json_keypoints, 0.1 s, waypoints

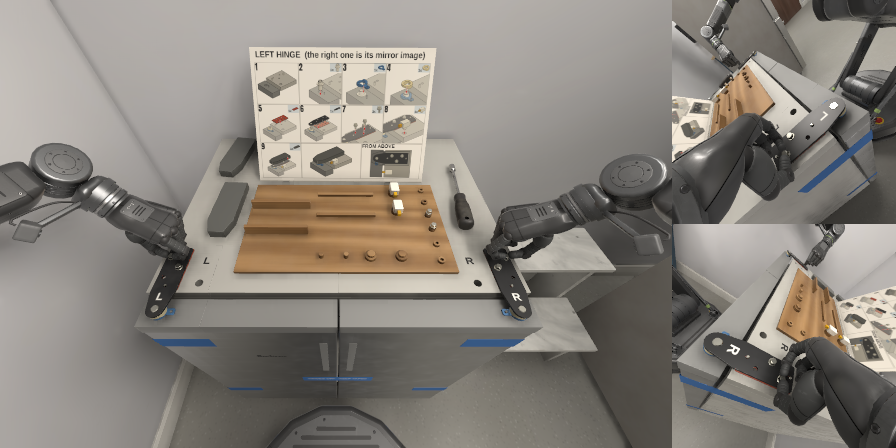R 438 -338 6, -1 3 -100, 12 99 3, 0, tips 18 35 106, 22 55 108, 6 45 63, -10 42 56, -22 42 51. L 437 330 5, -1 -4 -100, 17 98 -4, 1, tips 18 -36 106, 19 -58 109, 6 -45 62, -10 -43 56, -22 -41 51. Base. Head 0 43. Camera 128 0 468, 65 0 -76, 0 -100 0
{"right": {"points": [439.0, -342.1, 126.4, 436.9, -348.1, 6.1, 439.2, -328.2, 6.8], "thumb": [17.6, 35.0, 105.9], "index": [21.9, 54.8, 107.9], "middle": [6.5, 45.3, 62.6], "ring": [-10.3, 42.1, 56.1], "little": [-21.8, 41.8, 51.2]}, "left": {"points": [438.5, 335.3, 125.1, 438.7, 340.5, 4.8, 435.3, 320.2, 5.7], "thumb": [17.8, -35.9, 105.7], "index": [18.6, -57.8, 108.6], "middle": [6.2, -45.1, 62.4], "ring": [-10.4, -43.1, 55.7], "little": [-21.9, -41.4, 50.9]}, "base": [0.0, 0.0, 0.000], "head": [0.001, 0.751]}

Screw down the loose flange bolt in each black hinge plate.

{"right": {"points": [435.0, -344.7, 124.2, 431.6, -348.9, 3.9, 442.4, -332.1, 4.7], "thumb": [18.6, 43.2, 101.7], "index": [20.6, 46.7, 103.3], "middle": [6.5, 45.4, 62.4], "ring": [-10.6, 42.3, 55.7], "little": [-21.0, 40.4, 51.6]}, "left": {"points": [438.1, 334.1, 124.1, 440.3, 338.4, 3.8, 428.8, 322.0, 4.7], "thumb": [19.3, -43.3, 102.4], "index": [20.1, -48.5, 102.7], "middle": [6.2, -44.8, 62.6], "ring": [-10.6, -43.5, 55.5], "little": [-20.7, -39.6, 52.5]}, "base": [-0.3, 0.2, 0.000]}
